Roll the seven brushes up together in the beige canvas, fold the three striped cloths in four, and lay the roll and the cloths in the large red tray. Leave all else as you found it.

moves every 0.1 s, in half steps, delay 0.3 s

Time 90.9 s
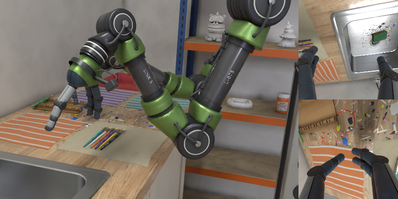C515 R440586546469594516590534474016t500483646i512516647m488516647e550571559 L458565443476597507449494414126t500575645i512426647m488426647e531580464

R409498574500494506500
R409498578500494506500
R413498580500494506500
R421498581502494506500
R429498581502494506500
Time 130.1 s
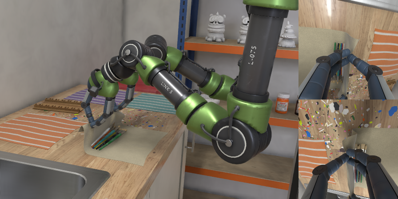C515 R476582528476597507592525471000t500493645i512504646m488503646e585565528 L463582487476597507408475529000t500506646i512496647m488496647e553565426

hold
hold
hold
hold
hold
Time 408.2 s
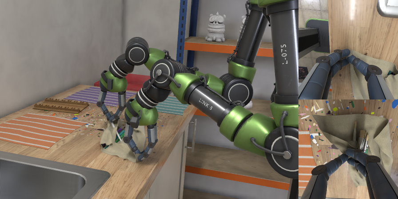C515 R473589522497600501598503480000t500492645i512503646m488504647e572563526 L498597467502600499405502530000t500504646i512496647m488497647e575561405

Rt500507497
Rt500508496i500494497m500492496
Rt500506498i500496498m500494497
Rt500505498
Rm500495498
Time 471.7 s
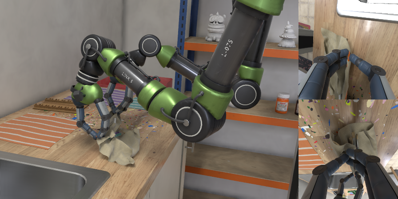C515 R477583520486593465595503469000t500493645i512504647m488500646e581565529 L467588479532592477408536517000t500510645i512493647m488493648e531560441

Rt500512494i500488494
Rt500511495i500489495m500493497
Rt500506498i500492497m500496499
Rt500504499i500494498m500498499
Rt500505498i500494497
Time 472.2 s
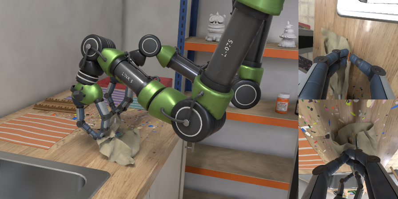C515 R477583520486593465595503469000t500494644i512504647m488499645e581565529 L467588479532592477408536517000t500510645i512493647m488493648e531560441

Rt500506498i500493497m500496498
Rt500507497i500492496m500495498
Rt500508496i500491496m500494497
Rt500509496
Ri500490495m500493496
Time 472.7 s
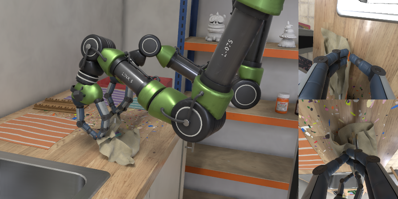C515 R477583520486593465595503469000t500493645i512504647m488500646e581565529 L467588479531592477408536517000t500510645i512493647m488493648e531560441

Rt500510495i500489495
Rt500511494m500492496
Rt500512494i500488494
Ri500487494m500491496
Rt500513493
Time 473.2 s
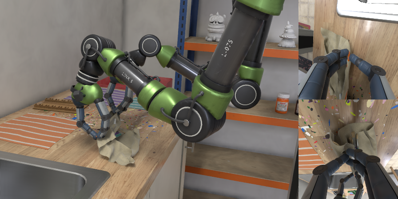C515 R477583520486593465595503469000t500494645i512504647m488499646e581565529 L467588479532592477408536517000t500510645i512493647m488493648e531560441

Rt500514493i500486493m500490495
Ri500485493
Rt500515492i500485492m500489494
Rt500516492i500484492
Rt500517491m500488493
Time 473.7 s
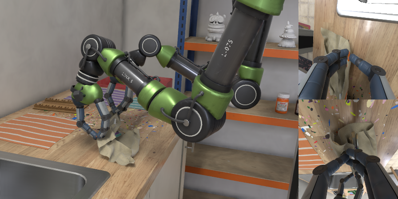C515 R477583520486593465595503469000t500494645i512504647m488499646e581565529 L467588479532592477408536517000t500510645i512493647m488493648e531560441

Ri500483491
Rt500518490i500482491m500487493
Ri500482490
Rt500519489i500481490m500486492
Rt500520489
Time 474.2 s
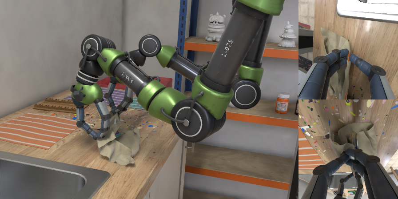C515 R477583520486593465595503469000t500494644i512504647m488498645e581565529 L467588479532592477408536517000t500510645i512493647m488493648e531560441

Rt500520488i500480489
hold
hold
hold
hold
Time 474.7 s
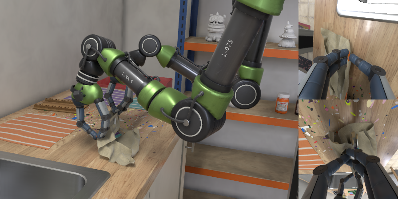C515 R477583520486593465595503469000t500495644i512504647m488498645e581565529 L467588479532592477408536517000t500510645i512493647m488493648e531560441

hold
hold
hold
hold
hold
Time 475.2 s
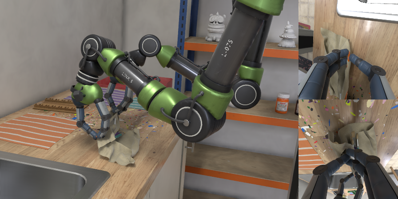C515 R477583520486593465595503469000t500495644i512504647m488498645e581565529 L467588479532592477408536517000t500510645i512493647m488493648e531560441

hold
hold
hold
hold
hold
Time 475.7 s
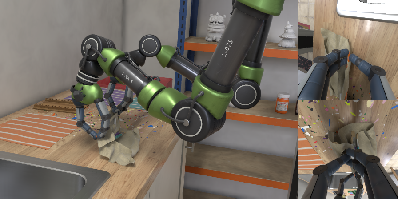C515 R477583520486593465595503469000t500495644i512504647m488498645e581565529 L467588479532592477408536517000t500510645i512493647m488493648e531560441

hold
hold
hold
hold
hold
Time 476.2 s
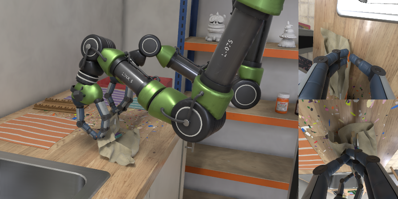C515 R477583520486593465595503469000t500495644i512504647m488498645e581565529 L467588479532592477408536517000t500510645i512493647m488493648e531560441

hold
hold
hold
hold
hold
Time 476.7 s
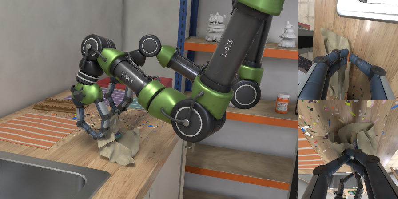C515 R477583520486593465595503469000t500495644i512504647m488498645e581565529 L467588479532592477408536517000t500510645i512493647m488493648e531560441

hold
hold
hold
hold
hold
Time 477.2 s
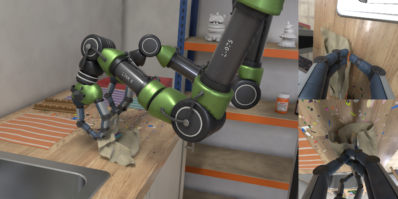C515 R477583520486593465595503469000t500495644i512504647m488498645e581565529 L467588479532592477408536517000t500510645i512493647m488493648e531560441

hold
hold
hold
hold
hold
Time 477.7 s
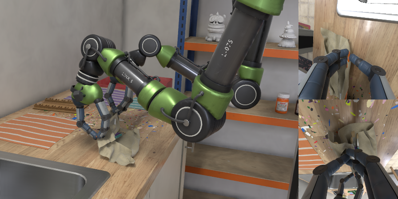C515 R477583520486593465595503469000t500495644i512504647m488498645e581565529 L467588479532592477408536517000t500510645i512493647m488493648e531560441

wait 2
L500502502500500502500
L500506506502500504500
L501508512505500508500
L501510516507500508500
L501512518509502509500
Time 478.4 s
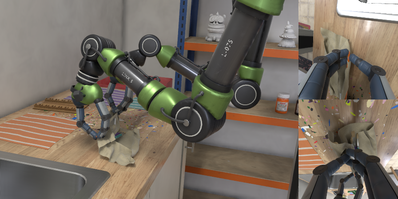C515 R477583520486593465595503469000t500495644i512504647m488498645e581565529 L467588479531592477408536517000t500510645i512493647m488493648e531560441

L501512520509502509500
L501512520509502509500
L501510518509500507500
L501510516507500508500
L501508512506500506500
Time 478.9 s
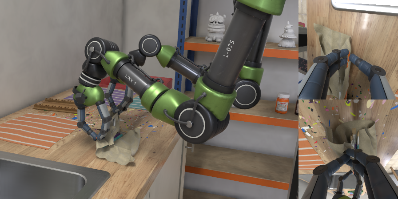C515 R477582520486593465595503469000t500495644i512504647m488498645e581565529 L467590482527594480407531518000t500510645i512493647m488493648e533561440

L503504508
hold
L502498502502500502500
hold
hold
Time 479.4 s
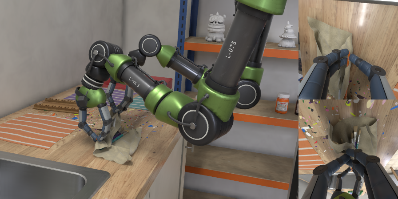C515 R477582520486593465595503469000t500495644i512503647m488498645e581565529 L466592486522596485405525520000t500510645i512493647m488493648e535561439

hold
Ri500481490
Rt500519489 Lt500491496i500508497
L502500498t500494498i500505498m500506497
Lt500502499i500497499m500497498
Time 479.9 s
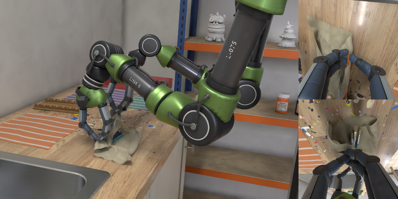C515 R477582520486593465595503469000t500496644i512503647m488498645e581565529 L466592486521597485405524520000t500510645i512493647m488493648e535561439

Lt500508500i500491500m500490499
Lt500509500i500490500m500489499
Lt500508501i500491500m500490500
L502498500t500504500i500495500m500495500
Lt500501500i500498500m500499500
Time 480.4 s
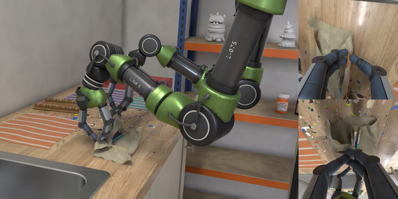C515 R477582520486593465595503469000t500496643i512503647m488498645e581565529 L466592486521597485405524520003t500511645i512491646m488492647e536561439

hold
hold
hold
hold
L502488496500500502500t500504500i500496500m500496500
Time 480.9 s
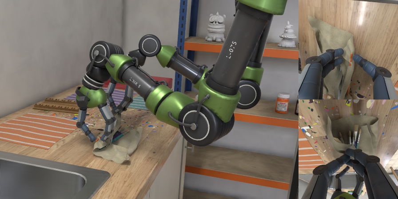C515 R477582520486593465595503469000t500496643i512503647m488498645e581565529 L467592486521597485405524520021t500519645i512482646m488482646e536561439

L499476492502500504500
L499462488507502508500
L501454484509502509500
L511452479513504515500
L522456474515506517500
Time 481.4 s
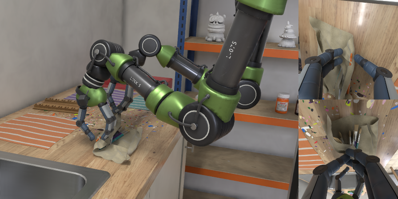C515 R477582520486593465595503469000t500496643i512503647m488498645e581565529 L466591486520597486405523520025t500522645i512479646m488480646e536561439

L544468471515508517500
L564480468511508515500
L574490469509506511500
L574494473507506510500
L567496477505504508500
